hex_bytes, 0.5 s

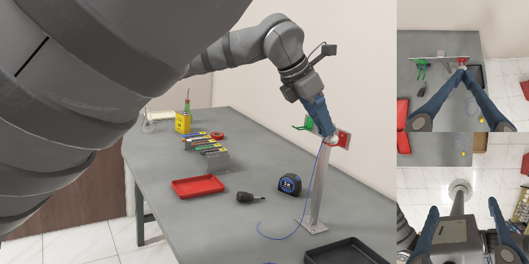R -60 62 448, 0 100 0, 55 0 -83, 124. L 308 262 741, 57 81 12, 21 0 -98, 0. Camera 583, 1 35 93, 100 -4 0

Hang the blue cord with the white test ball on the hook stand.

8008008008008008000006358488DC7F3B387F2FFF
